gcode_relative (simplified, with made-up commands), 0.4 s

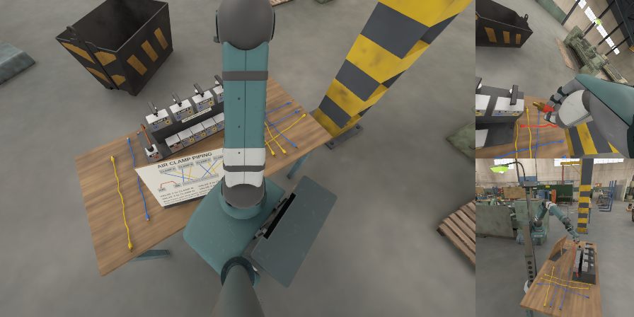R 481 -489 1292, 8 -3 -100, 58 -81 7, 9, tips 15 32 124, 22 56 126, 5 57 125. Base. Head -51 63. Camera -19 123 1811, 28 -35 -89, -78 -62 0

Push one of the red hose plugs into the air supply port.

G91 G1 X0.0 Y0.0 Z0.0 A0.0 B0.0 C0.0 S0.0
M100 (base) -0.5 0.0 -0.2
